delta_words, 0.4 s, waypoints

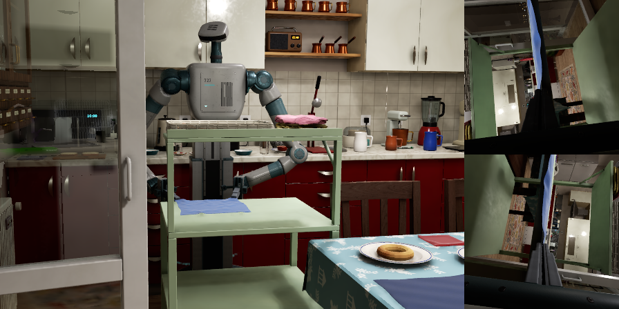R -254 497 2378, 53 9 -84, 2 -99 -10, 2. L 12 498 2431, -15 10 -98, -2 99 11, 2. Base. Camera 1301, 0 12 99, 100 -1 0

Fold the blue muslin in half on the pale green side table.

R up 25 near 5 tipaway 8 tipleft 2 close 1 L up 30 tipaway 7 tipleft 2 close 1 B500500500
